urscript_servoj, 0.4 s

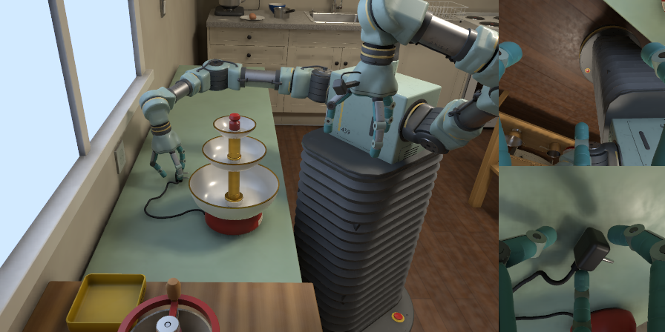R joints 94 49 -101 71 -111 109 20, 537 -373 33, -16 11 -98, -81 55 19, 57, tips 0 -37 146, 32 19 147, -31 18 147. L joints 142 40 -105 91 -103 138 -62, 413 239 381, 0 0 -100, 48 -88 0, 124, tips 0 70 146, 61 -35 147, -61 -35 146. Torso joints 260. Base. Camera 1057 696 733, -53 -68 -50, -80 60 3
servoj([1.6416, 0.8509, -1.7661, 1.2369, -1.9295, 1.8965, 0.3563]) # right
rq_move(152) # right
set_thumb([0.000, -0.037, 0.146]) # right
set_index([0.032, 0.019, 0.147]) # right
set_middle([-0.031, 0.018, 0.147]) # right
servoj([2.4740, 0.6996, -1.8372, 1.5916, -1.7991, 2.4110, -1.0802]) # left
rq_move(32) # left
set_thumb([0.000, 0.070, 0.146]) # left
set_index([0.061, -0.035, 0.147]) # left
set_middle([-0.061, -0.035, 0.146]) # left
set_torso([0.260])
set_base([0.000, 0.000, 0.0000])

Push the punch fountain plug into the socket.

servoj([1.6389, 0.8514, -1.7648, 1.2387, -1.9297, 1.8933, 0.3589]) # right
rq_move(171) # right
set_thumb([0.000, -0.032, 0.146]) # right
set_index([0.027, 0.016, 0.146]) # right
set_middle([-0.026, 0.015, 0.146]) # right
set_index([0.061, -0.035, 0.146]) # left
set_middle([-0.062, -0.035, 0.146]) # left
set_base([0.000, 0.000, 0.0004])
